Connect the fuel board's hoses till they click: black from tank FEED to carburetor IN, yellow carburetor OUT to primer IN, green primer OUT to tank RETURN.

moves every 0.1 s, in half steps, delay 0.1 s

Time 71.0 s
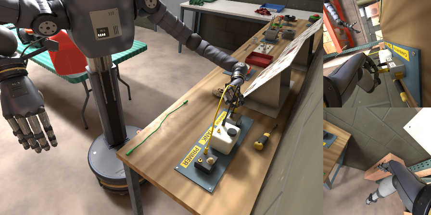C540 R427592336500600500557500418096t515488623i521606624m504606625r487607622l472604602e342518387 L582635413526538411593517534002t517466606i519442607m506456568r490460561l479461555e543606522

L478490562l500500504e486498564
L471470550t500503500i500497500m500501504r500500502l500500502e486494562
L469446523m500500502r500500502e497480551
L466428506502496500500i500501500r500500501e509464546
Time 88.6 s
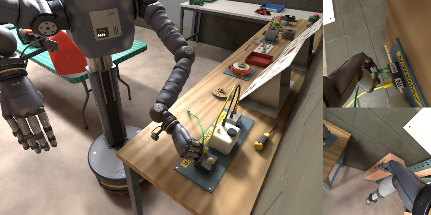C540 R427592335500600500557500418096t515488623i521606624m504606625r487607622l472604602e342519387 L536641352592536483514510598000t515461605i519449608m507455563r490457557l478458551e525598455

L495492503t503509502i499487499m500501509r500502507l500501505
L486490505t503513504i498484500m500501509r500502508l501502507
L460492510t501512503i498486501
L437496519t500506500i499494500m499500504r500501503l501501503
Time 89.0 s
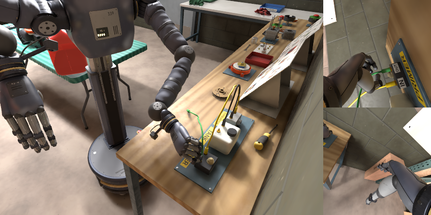C540 R427592336500600500557500418096t515488623i521606624m504606625r487607622l472604602e342518387 L533639353592536483514511598012t518472608i518434608m507457572r490459564l479461558e525598455

L436492531504502501500t500501499r500500502
L449488547506506501500i500501500m500500501l500500501
L464490559511512505500e541496535
L477492566516518510500e555486543
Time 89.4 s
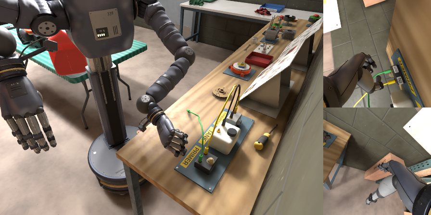C540 R427592336500600500557500418096t515488623i521606624m504606625r487607622l472604602e342519387 L521636363589540479521505598014t518474607i517433608m506457574r490459566l478461560e528599459

L487496567522522512500
L494500564524524512500
L501502560524524512500
L505502559524526512500
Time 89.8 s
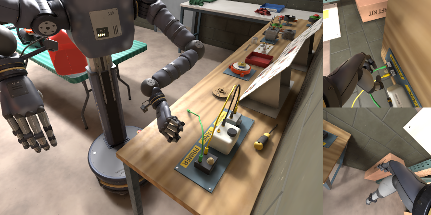C540 R427592336500600500557500418096t515488623i521606624m504606625r487607622l472604602e342519387 L519637375582550472536494593014t518474607i517433608m506457574r490459566l478461560e541595470

L508504558524526512500
L510506558523524514500
L512506557523524514500
L515506555524524512500
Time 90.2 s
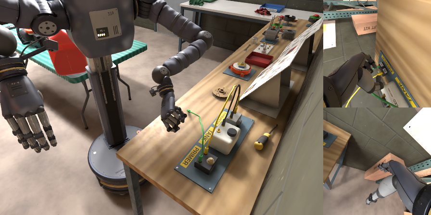C540 R427592336500600500557500418096t515488623i521606624m504606625r487607622l472604602e342519387 L520638387571562467554483583014t518474607i517433608m506457574r490459566l478461560e551588482

L515506553524524512500
L515508553524524512500e532448545
L515510553524526512500
L518510552523526514500
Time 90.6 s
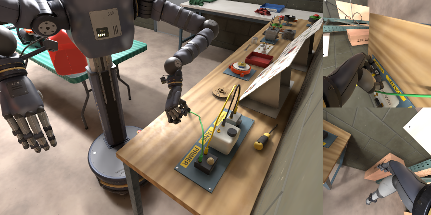C540 R427592336500600500557500418096t515488623i521606624m504606625r487607622l472604602e342519387 L523640399559573466570475567014t518474607i517433608m506457574r490459566l478461560e557578492

L518512552523524514500
L518512550524524512500
L518512550524524512500
L518512550524524512500
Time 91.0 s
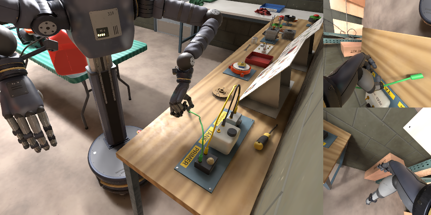C540 R427592336500600500557500418096t515488623i521606624m504606625r487607622l472604602e342519387 L526643410546584470583472549014t518474607i517433608m506457574r490459566l478461560e560569500

L518514550524524512500
L516516550524524512500
L514518549522524512500
L511518544520522511500
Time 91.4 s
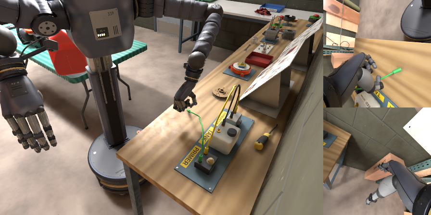C540 R427592336500600500557500418096t515488623i521606624m504606625r487607622l472604602e342519387 L529647421534591477592473529014t518474607i517433608m506457574r490459566l478461560e561566504

L508516535516518510500
L504514524513512507500e500496498
L501508513507506504500e500498494
hold
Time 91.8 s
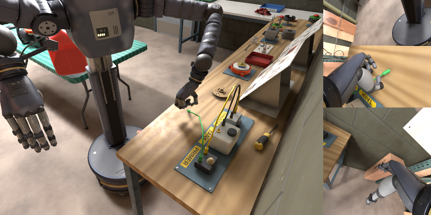C540 R427592336500600500557500418096t515488623i521606624m504606625r487607622l472604602e342518387 L530650426526595483596477517014t518474607i517433608m506457574r490459566l478461560e561566505

hold
hold
L509520496492494498500t500495500i501505500
L517536490486486497500
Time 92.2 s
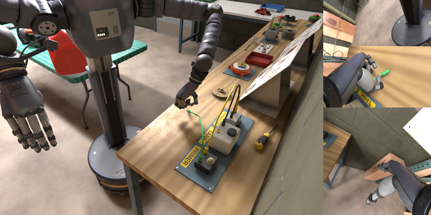C540 R427592336500600500557500418096t515488623i521606624m504606625r487607622l472604602e342518387 L531651426527594481595476519013t518473607i517434608m506457574r490459566l478461560e561567505

L515532491i501505500
L508516494496496499500i500505500
L503508497t500499500i500505500
L500504498t500498500i500505500
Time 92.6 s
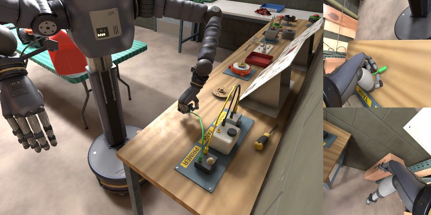C540 R427592336500600500557500418096t515488623i521606624m504606625r487607622l472604602e342518387 L533656424529593479594476525004t518468607i518441608m507457574r490459566l478461560e561569505

Lt500497500i501505500
L500502500t500496500i501505500
Lt500496500i501505500
L502502499t500497499
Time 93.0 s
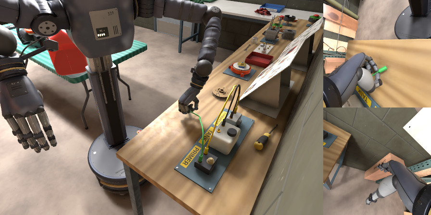C540 R427592336500600500557500418096t515488623i521606624m504606625r487607622l472604602e342518387 L533656424529593479594476525000t518465607i519446608m507457574r490459566l478461560e561569505

L502502499t500497499i501505498
Lt500496499i501505498
Lt500495499
L500498500t500497498i500503498r500500499
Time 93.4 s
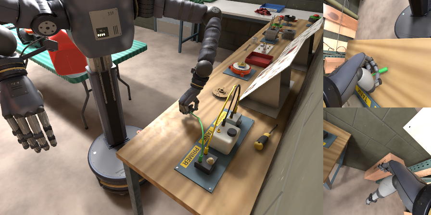C540 R427592336500600500557500418096t515488623i521606624m504606625r487607622l472604602e342518387 L534657424529593479594476525000t518464608i520448609m507457574r490459566l478461560e561569505

L500490500t500496497i500504497m500500497r500500497l501500498
L500480500i500505497
L500466500m500500497r500500497l501500497
L500454500m500500497r500500497
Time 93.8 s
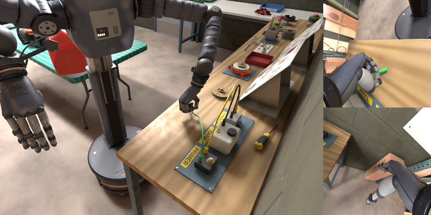C540 R427592336500600500557500418096t515488623i521606624m504606625r487607622l472604602e342518387 L534653424529593479594476525000t518464607i519448608m507457571r490460563l479461557e561568506

L498448500m500500497l500500498
L500450500m500500497r500499498l500499498e503476511
L500468500r500499498e502482507
Le500492498
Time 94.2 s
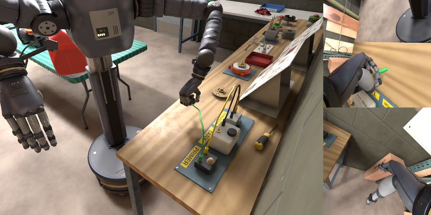C540 R427592336500600500557500418096t515488623i521606624m504606625r487607622l472604602e342518387 L534643424529593479594476525000t518464607i519448608m507456568r490459560l479460555e562564508

Lm500500499l500500499
hold
L500496498t500494497i501505497
L504478485495496497500t500493497i501506496m500499498r500499498l500499499
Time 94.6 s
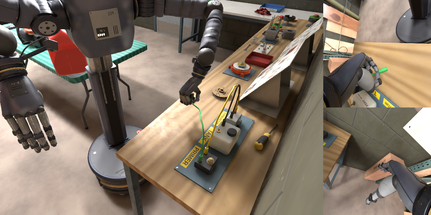C540 R427592336500600500557500418096t515488623i521606624m504606625r487607622l472604602e342518387 L534643424529593479594476525000t518464607i519448608m507456567r490459560l478460554e562563508

L506460469487490493500m500500497l500499498
L510456453480486491500m500500497r500499497
L512460445476484488500m500499498l500499498
L515466440475482485500r500499498
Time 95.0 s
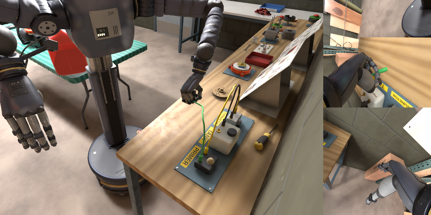C540 R427592336500600500557500418096t515488623i521606624m504606625r487607622l472604602e342518387 L536634415538588470589474537000t518463607i519448608m507456564r490458557l478459552e562561507

L518474438473480485500t501493496i502507496m500499499
L520480439471480484500t501492496
L519484443471480484500t501491495i502509494
L520488447473480485500t500490494i499509494
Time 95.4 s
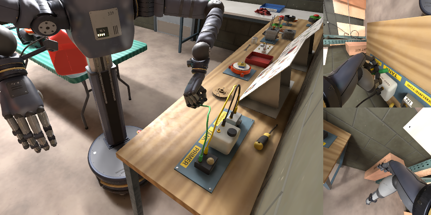C540 R427592336500600500557500418096t515488623i521606624m504606625r487607622l472604602e342518387 L541629401552576460580474555000t518463607i521449608m507455563r490457556l478458551e561563503

L519490449473480485500t500488494i500510493e495526478
L521492452473480483500t501488493i502511492
L522492454471480482500t501487493i502512492
L521492460471480484500
